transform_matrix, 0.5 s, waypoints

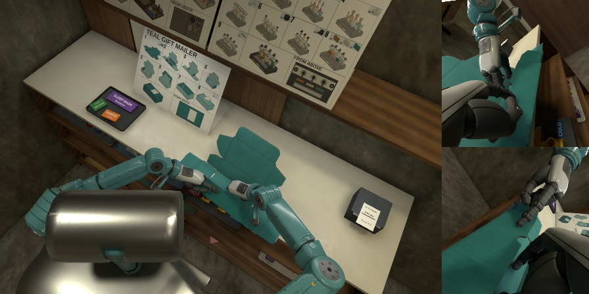R 506 -29 817, 29 1 -96, 1 100 1, 22, tips 13 23 123, 14 76 125, 6 44 66. L 438 107 822, 11 -19 -98, -47 85 -22, 0, tips 33 -78 94, 29 -114 120, 5 -40 64. Base. Camera 17 -193 1945, 47 25 -85, 53 -84 5
right matrix: -0.956 0.007 0.295 0.506 0.010 1.000 0.010 -0.029 -0.294 0.013 -0.956 0.817; gripper: 0.022; thumb: 0.013 0.023 0.123; index: 0.014 0.076 0.125; middle: 0.006 0.044 0.066
left matrix: -0.874 -0.472 0.111 0.438 -0.485 0.853 -0.191 0.107 -0.005 -0.221 -0.975 0.822; gripper: 0.000; thumb: 0.033 -0.078 0.094; index: 0.029 -0.114 0.120; middle: 0.005 -0.040 0.064
base: 0.000 0.000 0.000

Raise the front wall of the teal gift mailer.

right matrix: -0.960 0.006 0.280 0.504 0.005 1.000 -0.004 -0.034 -0.280 -0.003 -0.960 0.805; gripper: 0.045; thumb: 0.016 0.006 0.125; index: 0.015 0.088 0.125; middle: 0.006 0.044 0.070
left matrix: -0.870 -0.480 0.112 0.439 -0.493 0.848 -0.197 0.105 -0.001 -0.226 -0.974 0.818; thumb: 0.032 -0.078 0.095; index: 0.026 -0.112 0.121
base: 0.000 0.000 -0.001
